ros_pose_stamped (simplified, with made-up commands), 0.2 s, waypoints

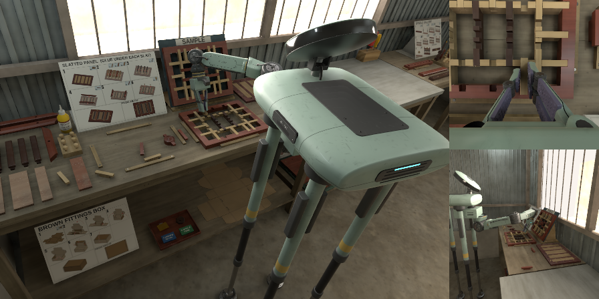R 674 169 55, -41 -8 -91, -19 98 0, 13. Base. Camera -547 612 861, 70 -34 -63, -35 -93 11
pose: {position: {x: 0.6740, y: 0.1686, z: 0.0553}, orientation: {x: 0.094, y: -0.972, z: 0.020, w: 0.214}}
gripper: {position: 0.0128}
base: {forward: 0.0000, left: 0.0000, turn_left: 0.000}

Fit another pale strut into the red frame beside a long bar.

pose: {position: {x: 0.6750, y: 0.1687, z: 0.0513}, orientation: {x: 0.094, y: -0.972, z: 0.020, w: 0.214}}
gripper: {position: 0.0000}
base: {forward: -0.0001, left: 0.0000, turn_left: 0.000}
